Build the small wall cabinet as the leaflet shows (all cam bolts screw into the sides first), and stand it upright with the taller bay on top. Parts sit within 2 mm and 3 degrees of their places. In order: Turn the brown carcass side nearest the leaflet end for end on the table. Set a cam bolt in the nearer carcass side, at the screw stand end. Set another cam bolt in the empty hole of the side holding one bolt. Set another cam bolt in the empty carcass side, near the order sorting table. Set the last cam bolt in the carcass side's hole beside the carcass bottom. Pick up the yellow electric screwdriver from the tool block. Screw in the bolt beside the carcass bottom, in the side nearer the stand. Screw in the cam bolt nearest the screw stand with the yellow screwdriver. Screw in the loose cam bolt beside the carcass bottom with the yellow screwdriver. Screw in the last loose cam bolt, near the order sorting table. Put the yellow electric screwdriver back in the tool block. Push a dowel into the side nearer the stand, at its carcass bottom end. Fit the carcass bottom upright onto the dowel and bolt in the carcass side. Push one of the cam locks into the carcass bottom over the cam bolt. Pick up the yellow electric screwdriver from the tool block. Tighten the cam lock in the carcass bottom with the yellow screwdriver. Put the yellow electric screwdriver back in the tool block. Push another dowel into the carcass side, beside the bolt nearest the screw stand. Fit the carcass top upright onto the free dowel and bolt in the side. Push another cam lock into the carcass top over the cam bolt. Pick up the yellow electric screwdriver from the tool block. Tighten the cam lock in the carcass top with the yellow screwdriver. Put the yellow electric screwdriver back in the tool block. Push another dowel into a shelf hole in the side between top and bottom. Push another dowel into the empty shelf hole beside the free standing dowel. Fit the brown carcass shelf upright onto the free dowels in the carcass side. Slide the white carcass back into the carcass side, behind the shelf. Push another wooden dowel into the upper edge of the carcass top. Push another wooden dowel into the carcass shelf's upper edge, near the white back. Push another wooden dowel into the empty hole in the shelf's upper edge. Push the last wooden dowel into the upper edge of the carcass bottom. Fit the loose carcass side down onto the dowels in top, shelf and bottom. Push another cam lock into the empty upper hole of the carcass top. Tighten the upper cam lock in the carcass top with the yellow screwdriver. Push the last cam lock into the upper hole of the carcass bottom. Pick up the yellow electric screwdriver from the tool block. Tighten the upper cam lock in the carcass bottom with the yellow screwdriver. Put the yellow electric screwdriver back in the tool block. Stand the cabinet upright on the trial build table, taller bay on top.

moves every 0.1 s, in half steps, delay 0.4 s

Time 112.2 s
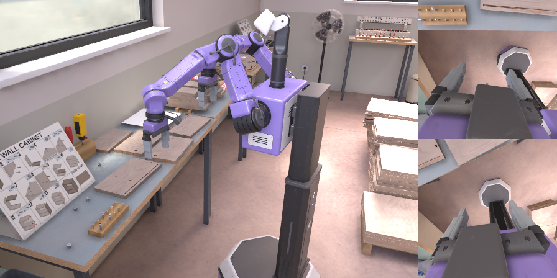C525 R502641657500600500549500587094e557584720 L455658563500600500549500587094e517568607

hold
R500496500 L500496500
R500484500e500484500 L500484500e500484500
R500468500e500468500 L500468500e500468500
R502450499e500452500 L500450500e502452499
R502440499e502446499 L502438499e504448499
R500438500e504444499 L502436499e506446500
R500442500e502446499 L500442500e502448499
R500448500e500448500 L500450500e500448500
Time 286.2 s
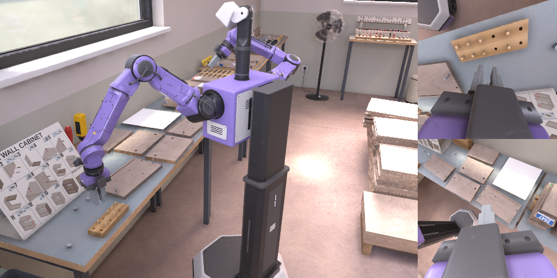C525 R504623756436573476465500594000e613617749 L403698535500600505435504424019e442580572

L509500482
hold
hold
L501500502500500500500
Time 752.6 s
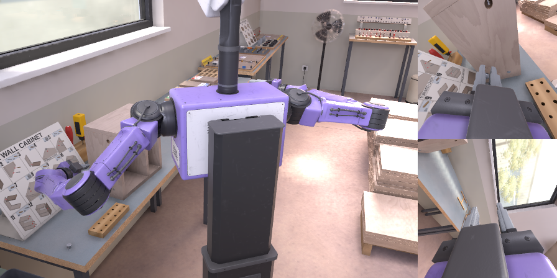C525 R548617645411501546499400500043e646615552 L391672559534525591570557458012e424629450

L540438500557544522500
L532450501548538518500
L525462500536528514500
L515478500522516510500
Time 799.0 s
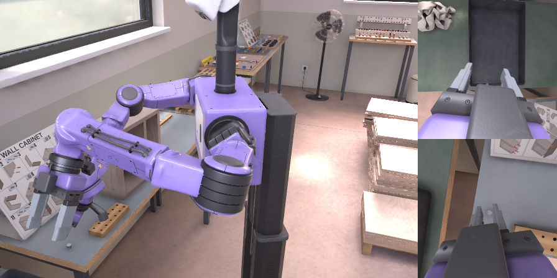C525 R383700495450587500499500600024e433606562 L419624403475586455413500549067e508586392

R502540499
R502534499
R500520500500498500500
hold
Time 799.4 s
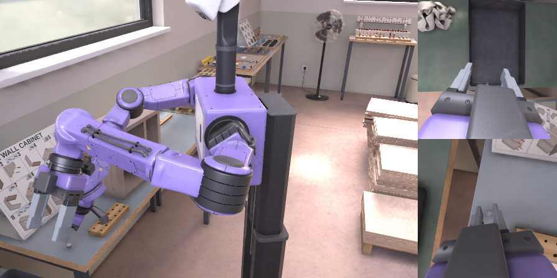C525 R383706496450587497494499600024e433611562 L419624402475586455413500549067e508586392

hold
R501500502500500500476
hold
hold
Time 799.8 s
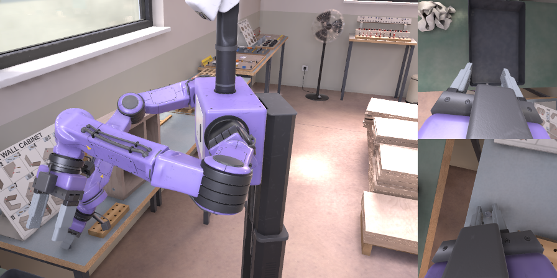C525 R383711495450587496492500600024e434614561 L419624402475586455413500549067e508586392

hold
hold
hold
hold
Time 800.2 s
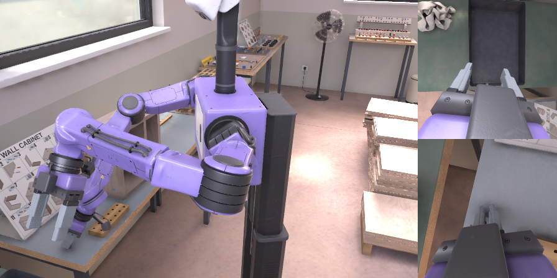C525 R383712496450587496492500600013e434614561 L419624402475586455413500549067e508586392

hold
R498500501
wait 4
Re501492489
Re504476480
Re508466464
Re511462457
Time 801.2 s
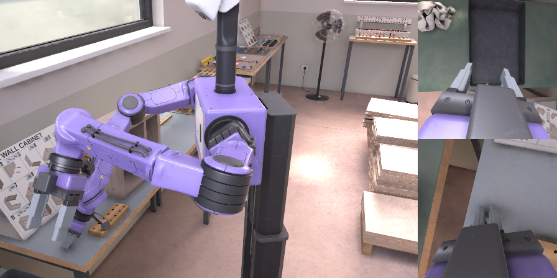C525 R383712496450587496492500600013e434614561 L419624402475586455413500549067e508586392

hold
hold
hold
hold
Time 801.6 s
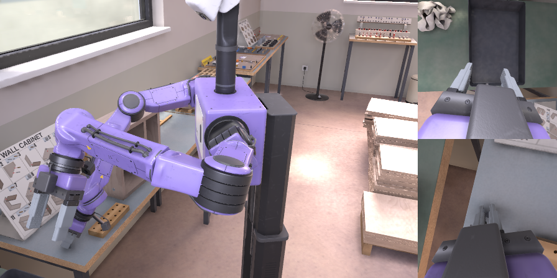C525 R383712496450587496492500600013e434611558 L419624403475586455413500549067e508586392

R505466503500504500500
R515436508500512500500
R547426529503534503500
R581446556506558506500
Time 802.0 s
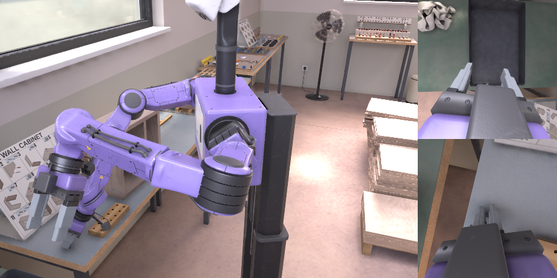C525 R383712496450587496492500600013e435607555 L419624402475586455413500549067e508586392

R601464581506574513500e511446488
R604474597506582519500e507466496
R601474609506582525500e503480501
R596474617506580532500e505480496
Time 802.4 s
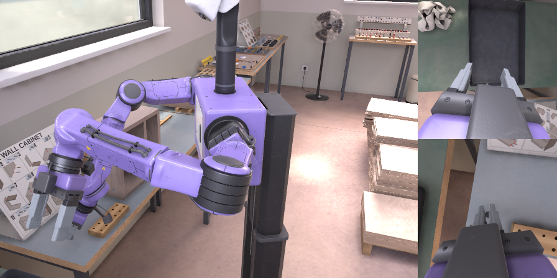C525 R388702498450586502503500600013e435600556 L419624402475586455413500549067e508586392

R592470626506576538500e508480491
R588468634506574544500
R588464640507572548500e501494502
R585464643506570553500e495504510
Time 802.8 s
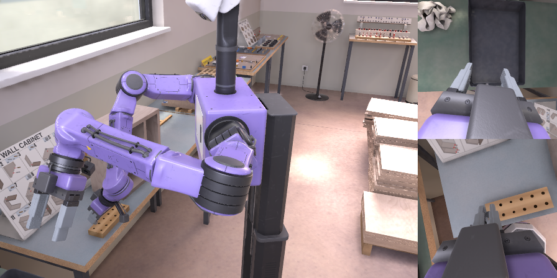C525 R405697515447580529548500588013e436591555 L419624402475586455413500549067e508586392

R586464647507566555500
R585466649507562556500
R585466649508558558500
R585468649509554562500
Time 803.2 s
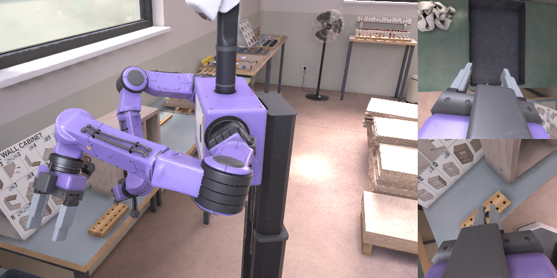C525 R422691541447562557581519555013e437588556 L419624402475586455413499549067e508586392

R585472649510548566500
R585478649513542567500
R581484651515534569500
R579490649515526569500
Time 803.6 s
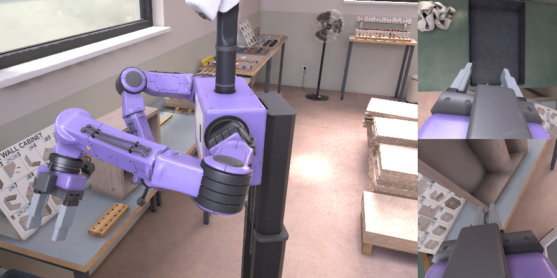C525 R435686563451545575585543530013e436589557 L419624402475586455413500549067e508586392

R575494650517516568500
R570496650519504567500
R562496650520492565500
R554492651520480563500
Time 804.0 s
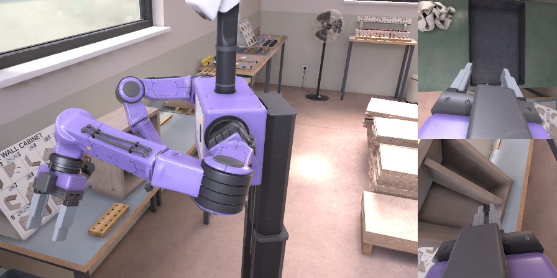C525 R449682589458521588567573515013e434597560 L419624402475586455413500549067e508586392

R546484651517466555500
R537474650518454549500
R525462647517442541500e560636536
R513450643517432533500e576636535
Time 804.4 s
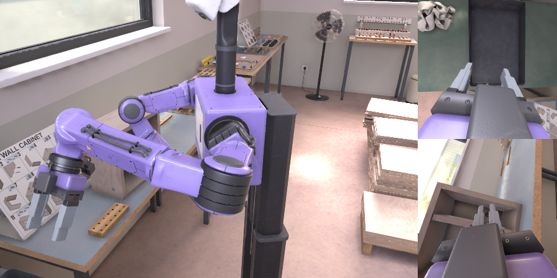C525 R460681615456493589533591523013e433615564 L419624402475586455413499549067e508586392

R497436629515424520500e591630534
R480426611513420508500e602620543
R464420587512418498500e611608545
R453420563513418489500e619594553
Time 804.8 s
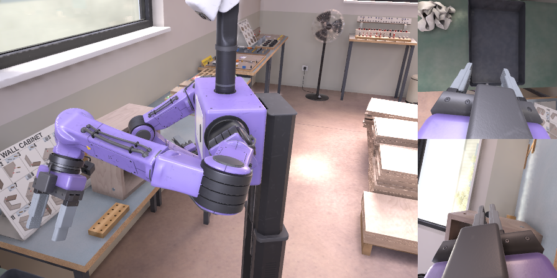C525 R466676641438469572497593538013e439638571 L419624402475586455413500549067e508586392

R442422535514418483500e622578556
R436428510513418481500e620562563
R431438486512418477500e619548563
R430450465509420476500e617534566
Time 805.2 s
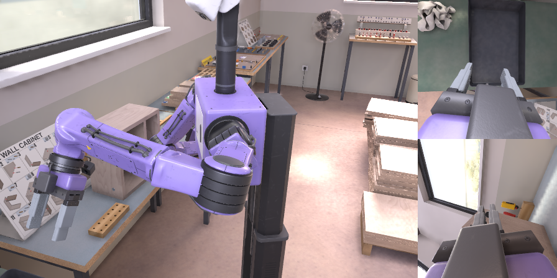C525 R462663660414460533473589538013e456660578 L419624403475586455413500549067e508586392

R433468446505422475500e607520561
R442486435500428475500e595510554
R457502436495440478500e578504540
R471510446494456481500e562502529
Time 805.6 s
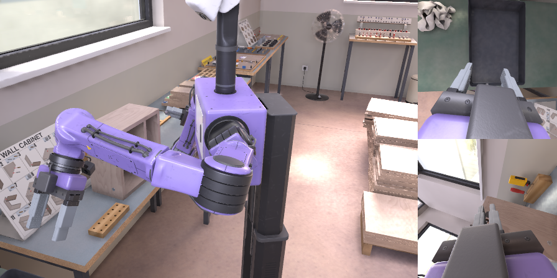C525 R451651662406470484467589530013e477672588 L419624403475586455413500549067e508586392

R485510465494474487500
hold
hold
hold
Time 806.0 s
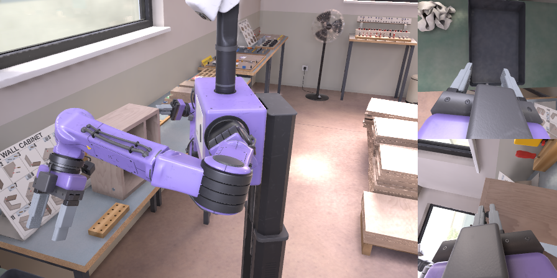C525 R441648651417482447469594517013e493675598 L419624403475586455413500549067e508586392

R494502487500498500500
R488502476
R486502469
R487500473
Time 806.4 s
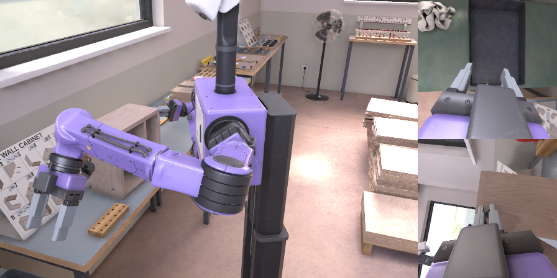C525 R440649648420485441472595513013e498675600 L419624402475586455413500549067e508586392

R491500480
R493500485
R494500489
R495500491
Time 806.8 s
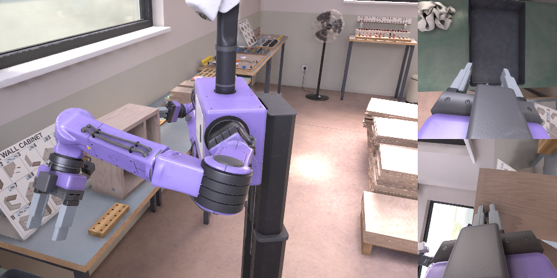C525 R438650644421485441472595513013e497675597 L419624403475586455413500549067e508586392

hold
R499500496500500500500
hold
hold
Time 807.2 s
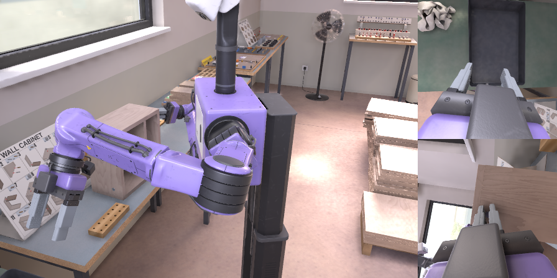C525 R437649642421485441472595513013e496676594 L419624403475586455413500549067e508586392

hold
R499502496
R496502493
hold
hold
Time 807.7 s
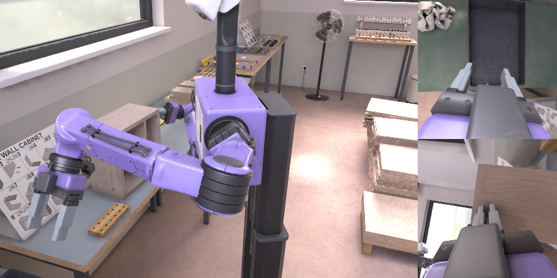C525 R437649641421485441472595513013e496676593 L419624403475586455413500549067e508586392

hold
hold
R499500498
hold
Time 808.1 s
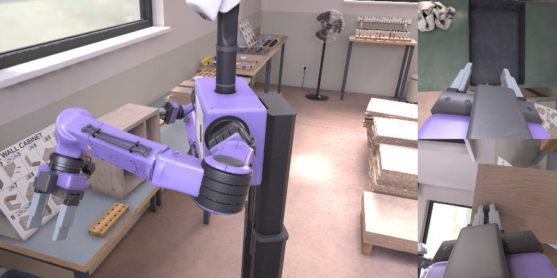C525 R436649641421484441472595513013e496676593 L419623403474586455413500549067e508586392

hold
hold
R500500500
hold
hold
hold
R499500498500500500516
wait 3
R501500502
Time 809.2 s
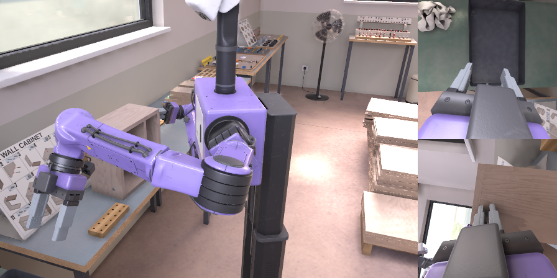C525 R436649641421485441472595513013e496676593 L419624402475586455413500549067e509586392

R503500510
R505502517
hold
R503500510
hold
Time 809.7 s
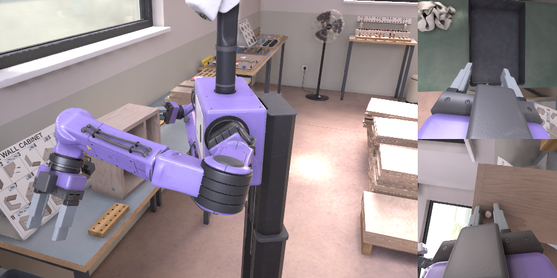C525 R436649641421485441472595513029e496676593 L419624403475586455413500549067e508586392

hold
R499500498500502500472
R500500500
hold
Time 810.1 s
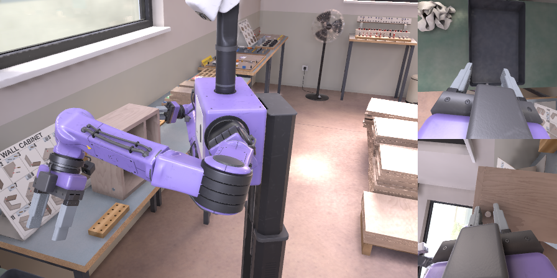C525 R437650643421485441472595513029e496675595 L419624403475586455413500549067e508586392

hold
hold
R498500494
R494500489
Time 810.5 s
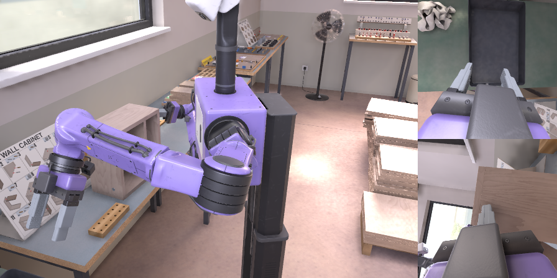C525 R437650643420485441472595513000e496676595 L419624402475586455413500549067e508586392

R493500483
R493500483
R493500485
R494500487
R494500487500498500500
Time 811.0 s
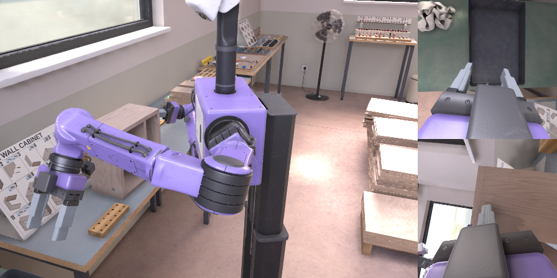C525 R437650642420485441472595513000e496676593 L419624403475586455413500549067e508586392

hold
R498500494
R504498505
R508498518
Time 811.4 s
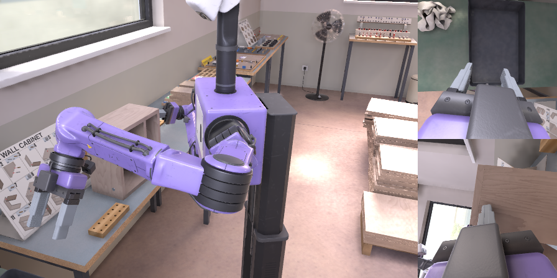C525 R436650641420484442472595513000e495676592 L419623403474586455413500549067e508586392

R513500529
R518500536
R518502536
R512500526
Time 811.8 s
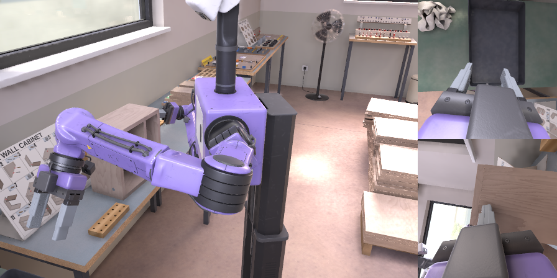C525 R436650641421484441472595513000e495676593 L419624403475586455413500549067e508586392

R506500513
hold
hold
hold
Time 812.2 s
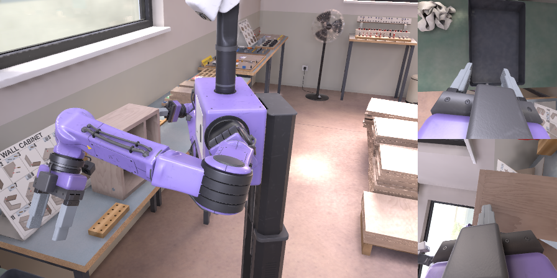C525 R439650647421484441472595513000e497675598 L419623403475586455413500549067e509586392

hold
hold
Re506500500
Re525500505
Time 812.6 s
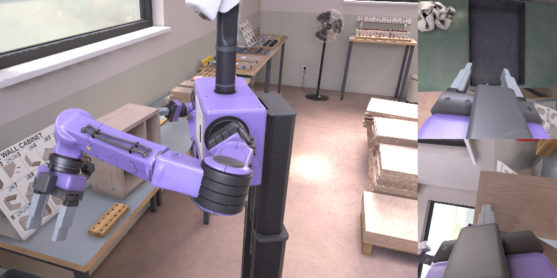C525 R440650648421485441472595513000e497675600 L419624402475586455413500549067e509586392

Re545500509
Re561496514
Re568492516
Re573488519
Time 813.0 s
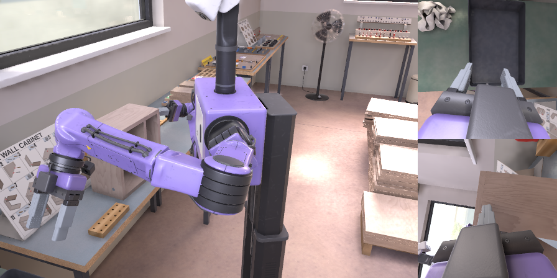C525 R440650648421485441472595513000e499675600 L419624402475586455413500549067e508586392

R498480501501502502540e554488519
R494448502504506505540e521494512
R485408507512514513540e478502505
R471380513526528521527e445508498
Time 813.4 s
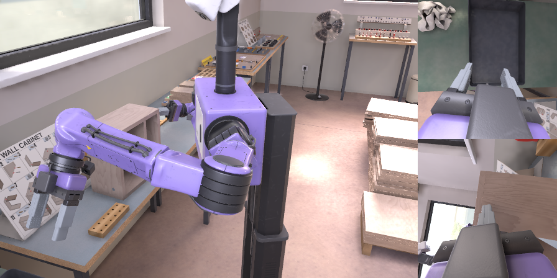C525 R440650648421485441472595513000e507674602 L419624403475586455413500549067e508586392

R460372521536542528500e426508492
R456380526542552533500e419508484
R458398534544560534500e423506474
R461416537544562534500e427504467
